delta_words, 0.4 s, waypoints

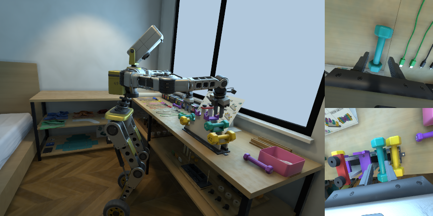R 354 255 921, 19 94 28, 45 17 -87, 32. L 263 389 1455, 0 100 0, -34 0 94, 55. Base. Camera 471, 2 25 97, 100 -8 0

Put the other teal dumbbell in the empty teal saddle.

R right 0 L down 62 tipaway 0 B500500500
